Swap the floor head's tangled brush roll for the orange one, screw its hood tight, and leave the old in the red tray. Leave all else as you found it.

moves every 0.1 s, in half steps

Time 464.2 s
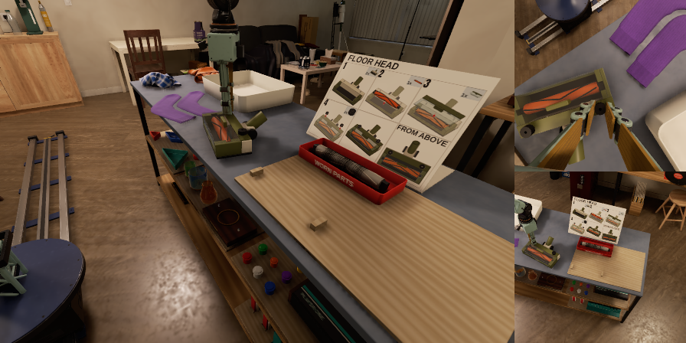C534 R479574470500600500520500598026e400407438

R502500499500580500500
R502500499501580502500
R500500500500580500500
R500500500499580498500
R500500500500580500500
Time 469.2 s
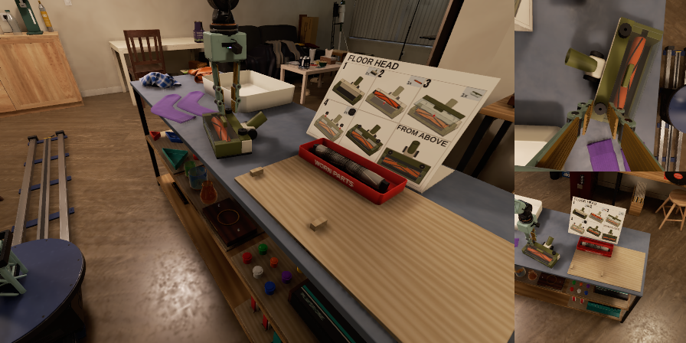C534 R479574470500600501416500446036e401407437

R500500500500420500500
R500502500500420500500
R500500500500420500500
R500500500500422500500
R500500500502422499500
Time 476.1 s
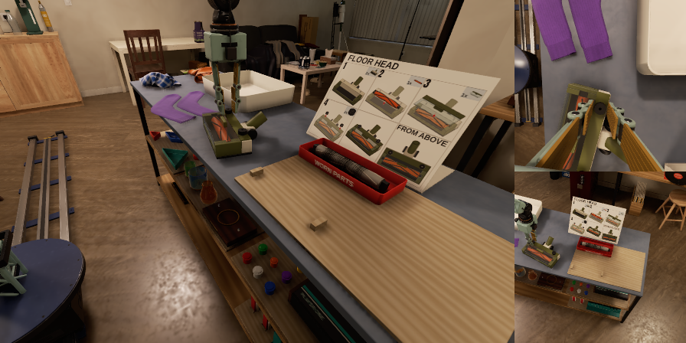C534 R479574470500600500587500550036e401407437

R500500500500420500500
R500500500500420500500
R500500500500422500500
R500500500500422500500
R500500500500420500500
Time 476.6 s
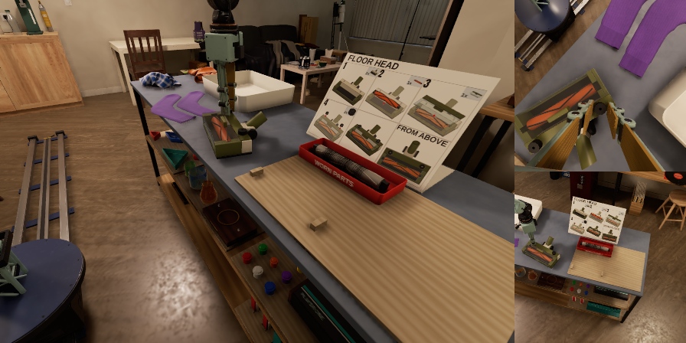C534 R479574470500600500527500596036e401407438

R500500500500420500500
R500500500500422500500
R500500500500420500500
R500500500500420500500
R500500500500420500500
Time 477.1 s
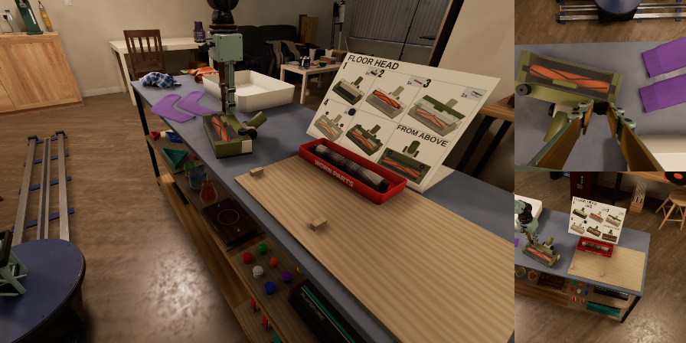C534 R479574470500600500451500587036e400407437

R500500500500420500500
R500500500500420500500
R500500500500422500500
R500500500500422500500
R500500500500420500500
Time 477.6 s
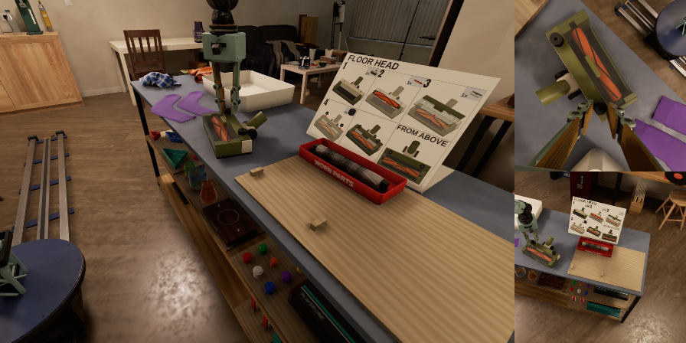C534 R479574470500600500404500528036e400407437

R500500500500420500500
R500500500500420500500
R500500500500420500500
R500500500500422500500
R500500500500420500500
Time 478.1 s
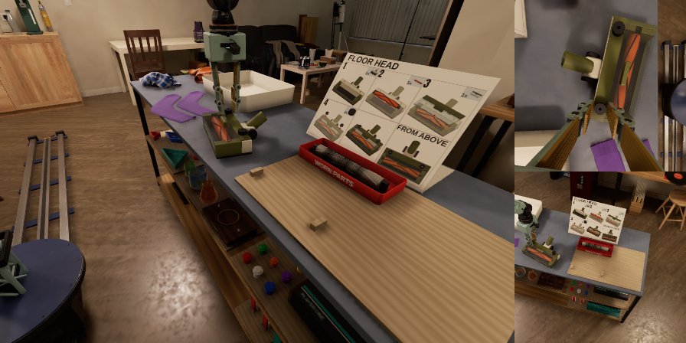C534 R479574470500600500412500453036e401407437

R500500500500420500500
R500500500500422500500
R500500500500420500500
R500500500500420500500
R500500500500422500500
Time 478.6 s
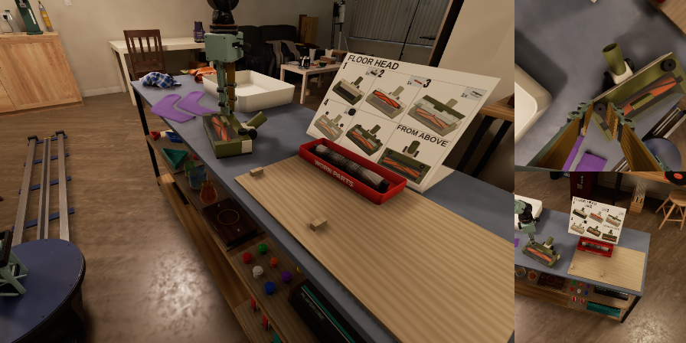C534 R479574470500600500470500405036e401407437

R500500500500424500500
R500500500500434500480
R500500500500462500500
R500500500500486500500
hold
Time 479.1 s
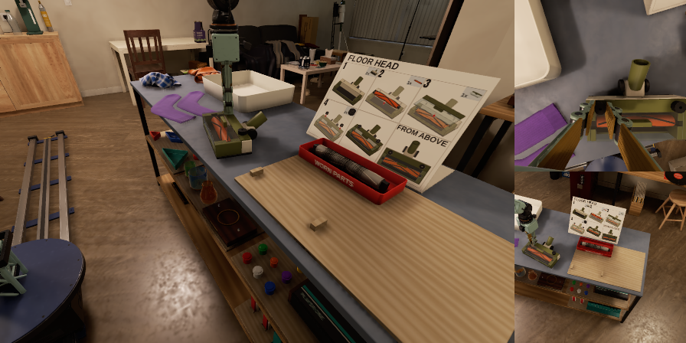C534 R479574470500600500518500402027e401407437

hold
hold
hold
R500500500502534499500
R500500500502568499500
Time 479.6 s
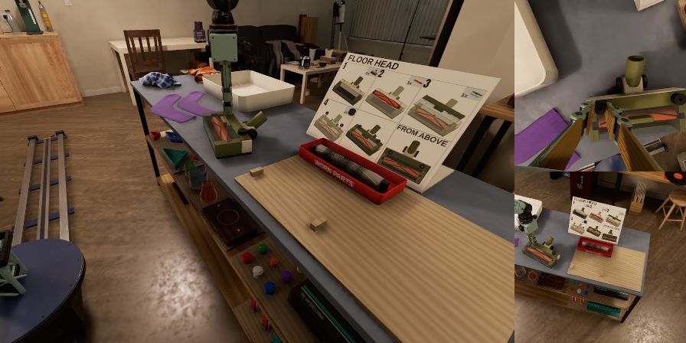C534 R479574470500600500499500400026e401407437

R500500500501580502500
R500500500501580502500
R500500500502580499500
R500500500499580498500
R500500500500580500500
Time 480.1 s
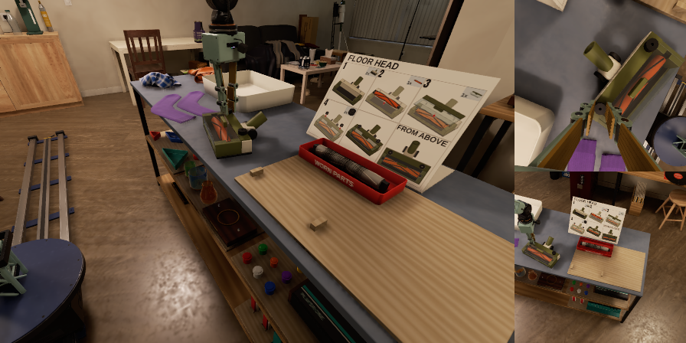C534 R479574470501600500429501429026e400407437

R500500500502580501500
R500500500502580501500
R500500500500580500500
R500500500498568499500
R500500500500544500500
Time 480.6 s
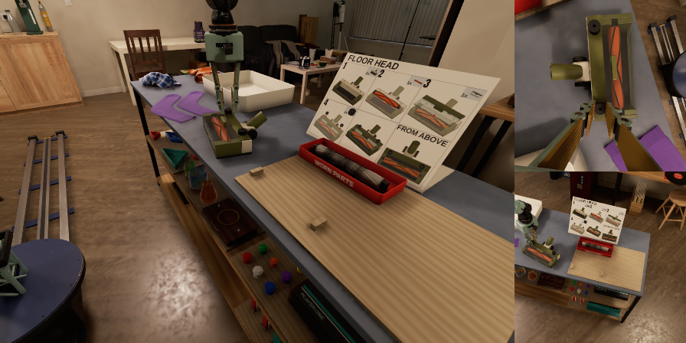C534 R479574470501600500401501488026e400407438

R500500500502530499500
R500500500502526499500
R500500500500526500500
R500500500500526500500
R500500500500532500500
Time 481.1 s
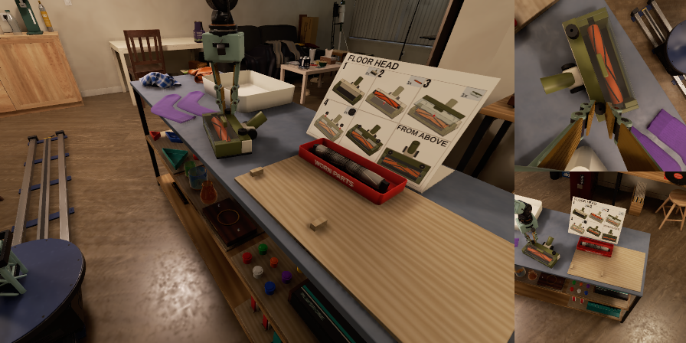C534 R479574470501600500402501518025e400407437

R500500500500552500500
R500500500500570500500
R500500500500578500500
R500500500500580500500
R500500500500580500500
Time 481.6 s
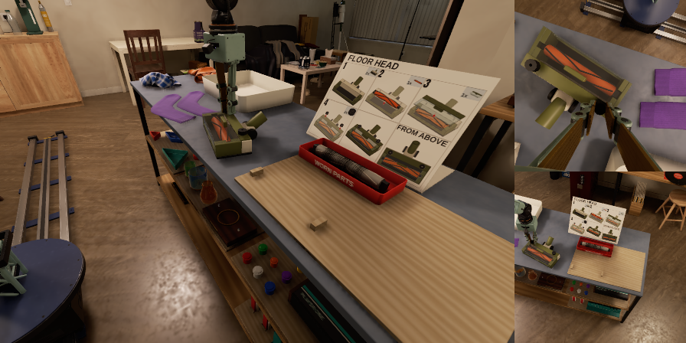C534 R479574470501600500436501577025e400407437

R500500500500578500500
R502500499500580500500
R502500499500580500500
R500500500500580500500
R500500500500580500500
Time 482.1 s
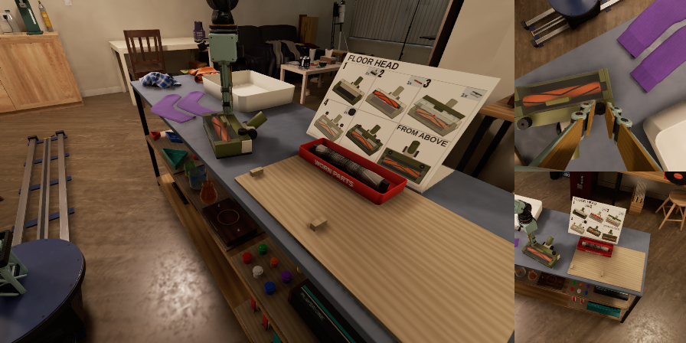C534 R479574470500600499509501600025e400407438

R500500500500580500500
R502500499500580500500
R502500499502578499500
R500500500502580499500
R500500500500574500500
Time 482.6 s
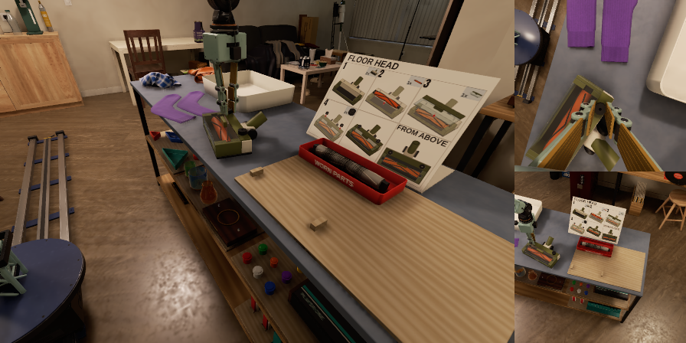C534 R479574470500600499576501565025e401408438

R500500500502560499500
R499500498502550499500
R499500498500546500500
R500500500500544500500
R500500500500546500500
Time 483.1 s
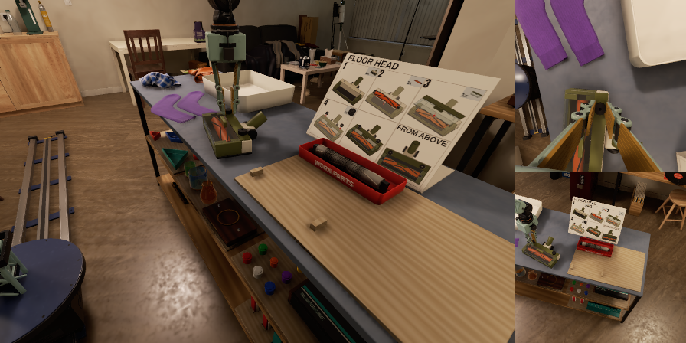C534 R479574470499600500597501523025e401408438

R500500500499546498500
R500500500499546498500
R500500500500548500500
R500500500500548500500
R500500500500548500500
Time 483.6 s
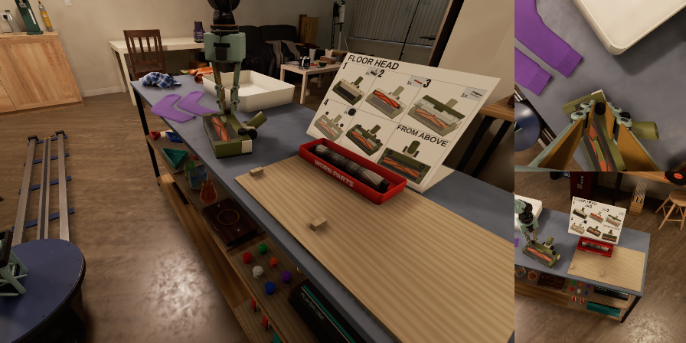C534 R479574470499600500598501479025e401408437

R500500500500546500500
R500500500500542500500
R500500500500496500500
hold
hold
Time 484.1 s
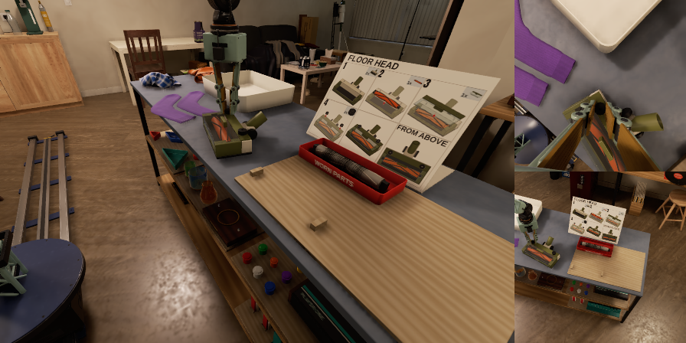C534 R479574470499600500594501467025e401408437

hold
hold
R500500500500514500500
R500500500500526500515
R500500500500522500500
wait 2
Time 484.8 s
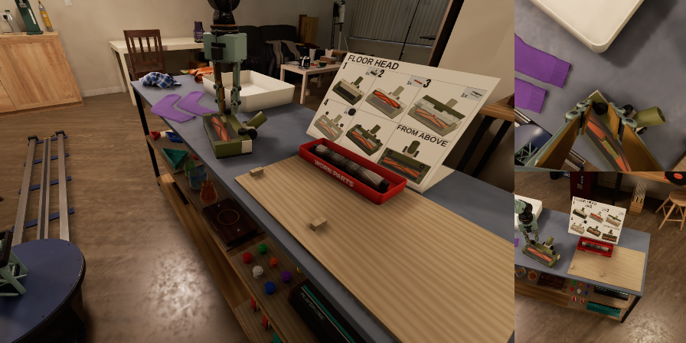C534 R479574470499600500590501456040e401408437

hold
hold
R500482500
R500464500500500500530
R496448499
R493444498501500496500
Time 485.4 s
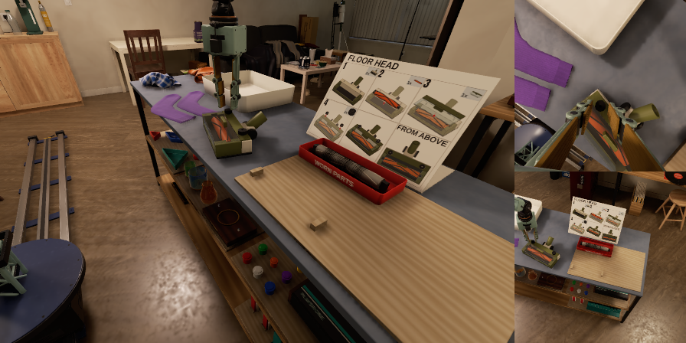C534 R478567470500600500590500455041e398403436

R493454496507500486500
R493464496510500477500
R488472495513500470500
R484470496514500467500
R482466494514500465500
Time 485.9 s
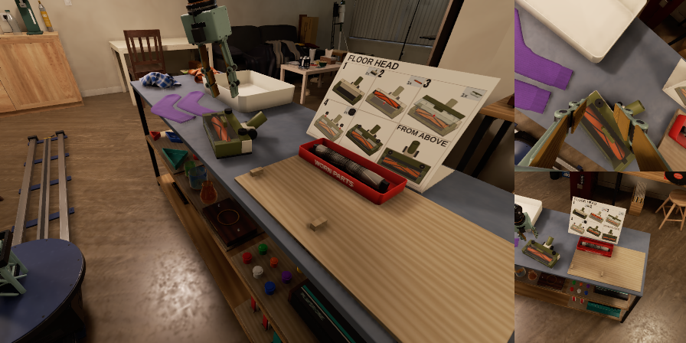C534 R476557469522597509588484455070e385386431

R484468494514500465500
R483468492514500467500
R483470492514500467500
R484470494514500467500
R482472496515500469500
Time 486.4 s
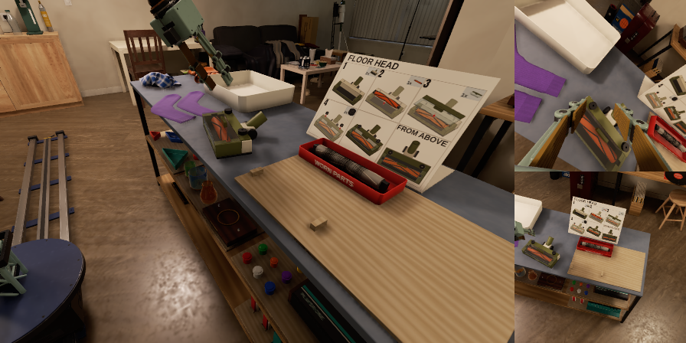C534 R471548467552583522579463451070e375375427

R488480495510500477500
R493488498506500484500
R498494501
hold
hold
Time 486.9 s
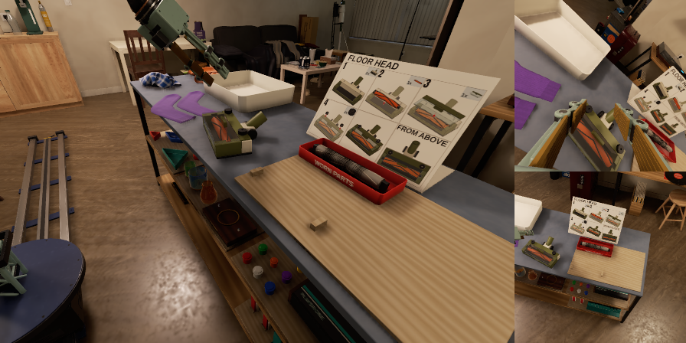C534 R469545466562574526574456449070e374374426

hold
hold
hold
hold
hold
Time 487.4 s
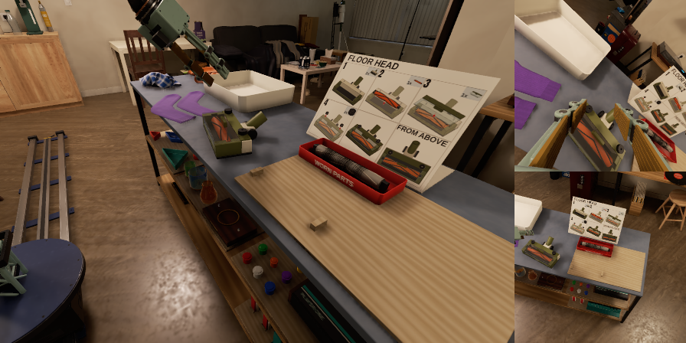C534 R469545466562574526574456449070e374374426

hold
hold
hold
hold
hold
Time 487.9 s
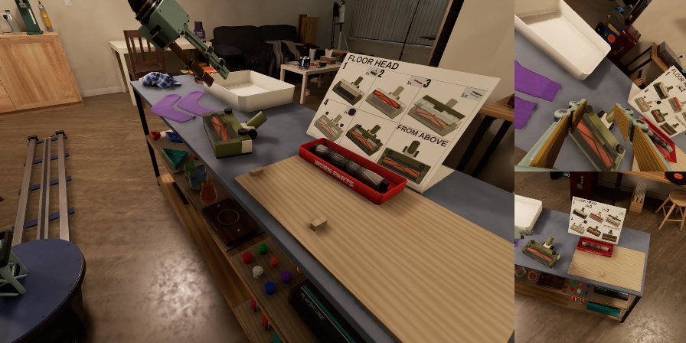C534 R469545466562574526574456449070e374374426

done
